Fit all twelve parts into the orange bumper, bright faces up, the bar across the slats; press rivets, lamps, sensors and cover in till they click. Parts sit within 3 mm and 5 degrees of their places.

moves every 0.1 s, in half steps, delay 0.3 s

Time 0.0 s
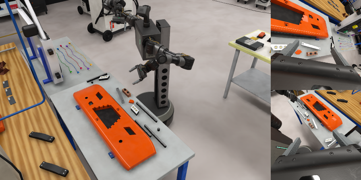C539 R451719740496565424402482489110e421691843 L480769623420560508477458588110e593745637

hold
R500496500 L500496500
R500484500e500484500 L500484500e500484500
R500468500e500468500 L500468500e500468500
R502454502e500456500 L500454500e500456500
R502446502e504452500 L500444502e498452498
R500448500e504454500 L500448502e498454498
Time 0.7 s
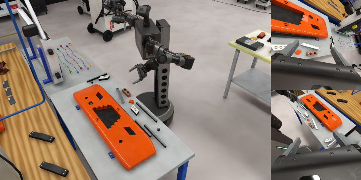C539 R451716740497565424402482489110e421688843 L480765623420560508477458588110e593742637

R498460500e500460500 L500460500e500460500
R498460500e500460500 L500460500e500460500
R500460500e500458500 L500460500e500458500
R500458500e500458500 L500458500e500458500
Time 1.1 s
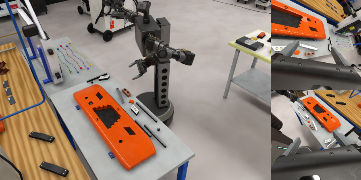C539 R451706740496565424402482489110e422679843 L480755623420560508477458588110e593733636

R502460502e498460500 L500460500e500460500
R500458502e500458500 L500458500e500458500
R500464500e498460500 L500464502e502460502
R500476500e496468500 L500474500e502468502
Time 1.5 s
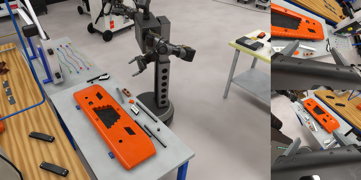C539 R451698740496565424402482489110e422672843 L480747623420560508477458588110e593726636

R500490500
L500498500
hold
hold
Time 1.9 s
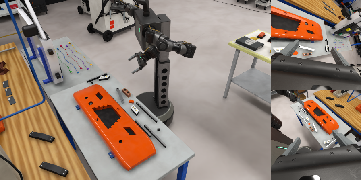C539 R451692740496565424402482489110e421664843 L480741623420560508477458588110e593718637

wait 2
B500500504
B500500511
B500500519
B500500526
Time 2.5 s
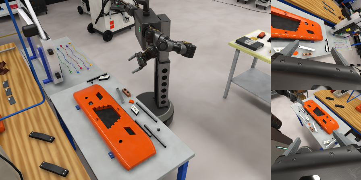C539 R451692740497565424402482489110e421664843 L480741623420560508477458588110e593718637

B500500532
B500500538
L502498500 B500500544
R502500500 B500500551
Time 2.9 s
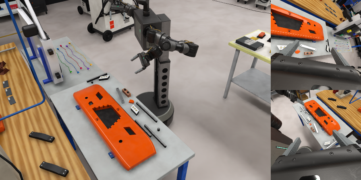C539 R452692737500565424403482484110e418664838 L487741621420560504473458587110e600718640

L502500500 B500500556
B500500561
L502500500 B500500566
B500500570
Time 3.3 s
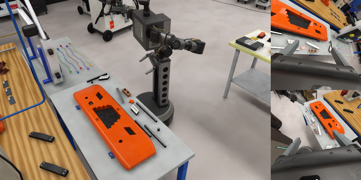C539 R458692725512565425406482470110e408664817 L510741617420560492460458582110e621718654

R500498500 L502498500 B500500574
B500500576
B500500579
R500500500 B500500583
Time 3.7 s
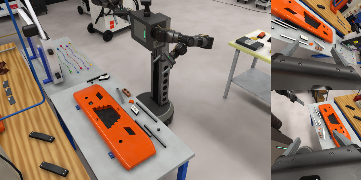C539 R469692712527565429414482452110e401664791 L542741616424560476445458572110e643718676

B500500585
L502500502 B500500584
B500500585
B500500585
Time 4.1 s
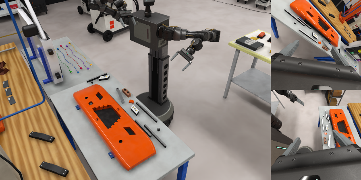C539 R485692699543565437428482433110e400664759 L579741623432560458429458557110e663718707

B500500586
B500500583
B500500581
B500500580
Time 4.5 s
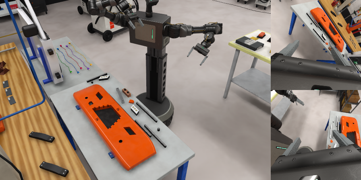C539 R504692690558565450448482417110e407664727 L615741641444560442417458537110e674718743

B500500577
B500500572
L498500500 B500500569
B500500566
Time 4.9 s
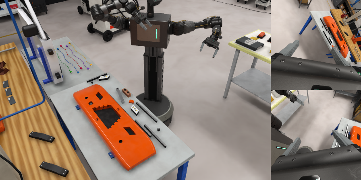C539 R524692687568565465470482406110e420664699 L643741666460560430410458516110e677718778

B500500561
B500500555
R498500500 L498498498 B500500549
B500500543
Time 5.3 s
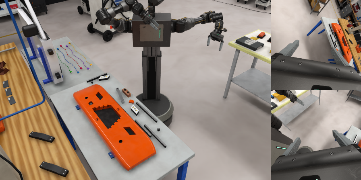C539 R540692687573565478487482403110e433664683 L660741688473560424409458499110e674718800

B500500537
B500500531
R498500500 B500500524
L500500498 B500500517
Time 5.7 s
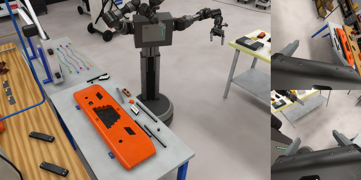C539 R553692690576565490503482402110e449664668 L672741710486560421410458485110e666718825

R498500500 L498500496 B500500509
B501500504
B506500500
R498500498 B514500500
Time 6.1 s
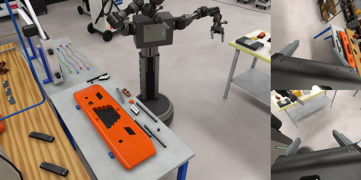C539 R558692692576565495509482402110e454664664 L675741719491560420412458479110e664718832

B523500500
B532500500
B541500499
B547500500
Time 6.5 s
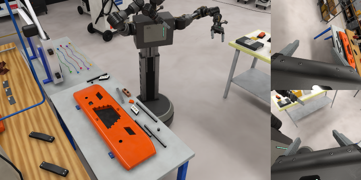C539 R559692689576564495510481402110e456664658 L676741717492559420412458478110e664718827

B554500500
L500500500 B560500500
B565500500
B567500501
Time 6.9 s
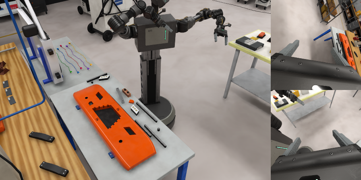C539 R562692670576565496510482402110e460664639 L680741698491560420412458478110e668718808

B570500501
B571500500
B570500500
B569500500
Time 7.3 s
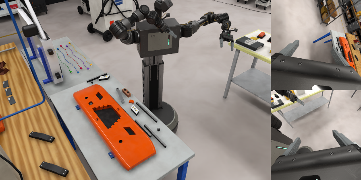C539 R567692647576565496510482402110e464664618 L684741675492560420412458478110e672718787

B568500501
B563500500
B558500500
B551500500
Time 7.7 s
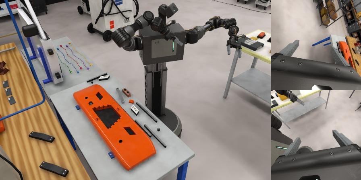C539 R574692613576565496510482402110e471664581 L691741641492560420412458478110e679718751

B545500501
B539500501
B531500500
B521500500
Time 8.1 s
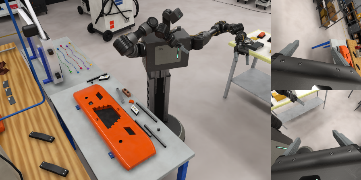C539 R578692591576565496510482402110e475664563 L696741619492560420412458478110e683718733

B512500500
B504500499
B500500494
B500500486
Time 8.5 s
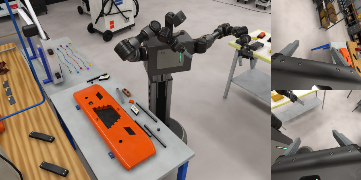C539 R581692577576565496510482402110e478664549 L698741605492560420412458478110e686718719

B502500478
L498500492 B504500470
R498502492 B504500462
L498500496 B505500455
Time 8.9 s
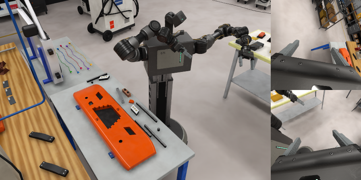C539 R579692578576565494508481402110e474664551 L697741603490559420411458480110e688718714

B505500449
L498498502 B506500443
B506500437
R498500498 B507500431
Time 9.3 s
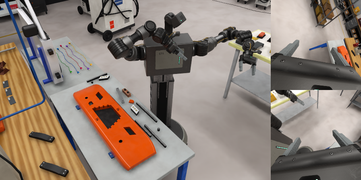C539 R570692572575565485496482402110e461664560 L690741583480560422410458491110e695718693

L498500496 B508500426
B508499424
B508499420
B508499418
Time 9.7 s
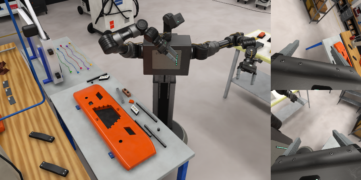C539 R556692568571565473480482404110e449664572 L676741559468560427409458506110e699718670

B509499416
B509499415
B509499416
B509499417
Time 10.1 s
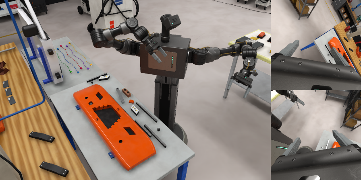C539 R532692566561565455455482413110e428664602 L646741525449560438414458530110e697718621

B508499419
B508499421
B508499425
B508499427
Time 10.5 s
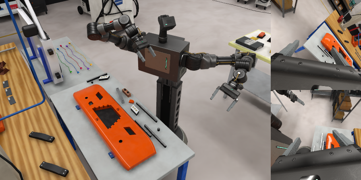C539 R510692570548565441434482427110e419664631 L610741502435560453424458550110e684718582

B507499432
B506499438
B505499444
L504500502 B505499450
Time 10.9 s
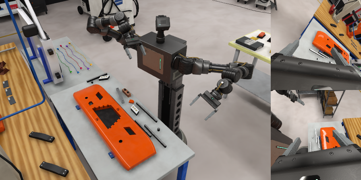C539 R493692578534565432420482443110e417664657 L574741489426560468438458566110e665718552

B504500457
B504500464
B503500472
L502500500 B502500479
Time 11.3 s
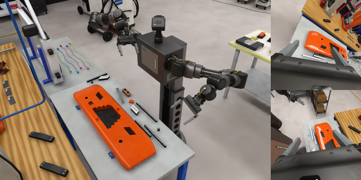C539 R481692586522565427412482457110e419664675 L548741485422560480449458575110e648718534

R502500500 B501500488
L506498502
L504498500
R502500498
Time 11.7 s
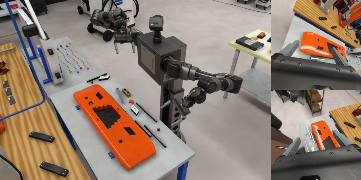C539 R476692590517565426409482463110e421664682 L535741485421560486455458579110e641718528

hold
hold
hold
hold
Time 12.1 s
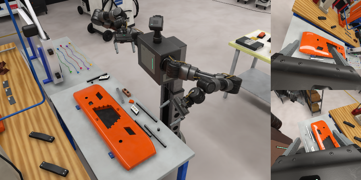C539 R476692591516565425408482464110e421664682 L535741485421560487455458579110e640718527

hold
R500514496502500500460
R498532490504498500460
R498552484506498500460
R496568480508498500460
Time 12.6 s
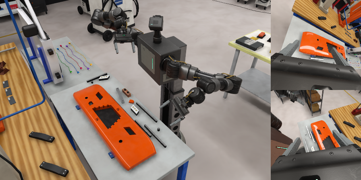C539 R476692591516565425408482464110e421664682 L535741485421560487455458579110e640718527

R498588476508498500460
R498602474510496500460
R502610474510496500460
R502608474510496500500
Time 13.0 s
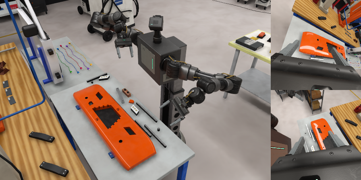C539 R476704587517568429409483462070e418670674 L535741485421560487455458579110e640718527

R508608476508496498500
R512612478506494498500
R516610482504494498500e488580456
R518608486504494496500
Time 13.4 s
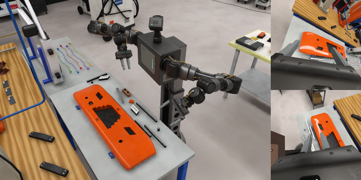C539 R476723582519572434410486459025e415680665 L534741485421560487455458579110e640718527

R522608490502494496500
R526608492500496496500
R532608494498496494500
R538606498498494494500
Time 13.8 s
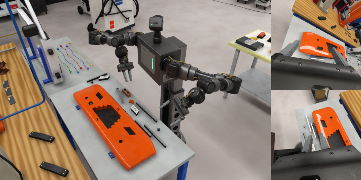C539 R480749578524575438412490454025e412702654 L535741485421560487455458579110e640718527

R540602502496494494500
R544604504494494492500
R546600508492494490500
R550598510492494490500e528646540
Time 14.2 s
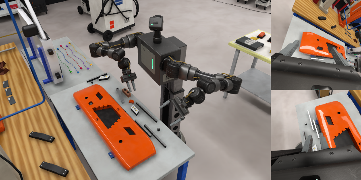C539 R486769576528573438413493451025e413720650 L535741485421560487455458579110e640718527

R552598512490494490500e540646554
R554598512490494490500e551650570
R554596514490496488500e563644582
R554590516488496488500
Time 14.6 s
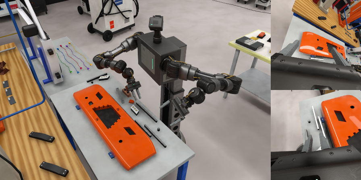C539 R497792578537567436415496447025e419757657 L534741485421560487455458579110e640718527

R548580514488496490500
R542568512490496492500
R530550508494496494500
R522536506496498496500
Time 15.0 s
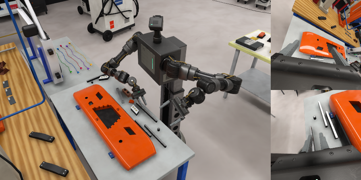C539 R508812581544559433417499444025e433784674 L535741485421560487455458579110e640718527

R510518502
R504506502498500498500
hold
hold
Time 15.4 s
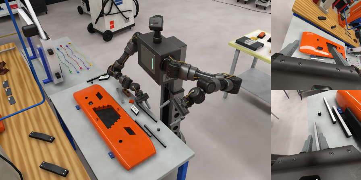C539 R514822582548555432418500443025e440791680 L535741485421560487455458579110e640718527

hold
R498510500
R498522500
R500532500
